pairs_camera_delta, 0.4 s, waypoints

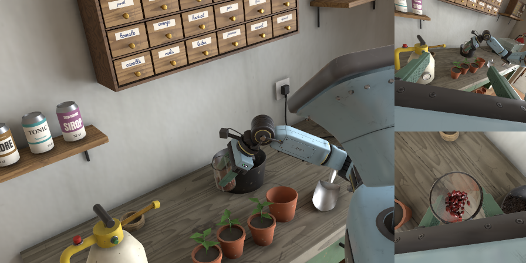R 78 134 1285, -54 67 52, -8 -65 76, 63. L -53 233 643, 4 -36 93, 99 -10 -8, 110. Camera 835, -13 -90 -42

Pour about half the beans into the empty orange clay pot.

R: position x=-54 y=+50 z=+4 rotation rx=-13.2 ry=+6.1 rz=+7.8 grip=-11 | L: position x=+0 y=+0 z=+0 rotation rx=+0.0 ry=+0.1 rz=+0.0
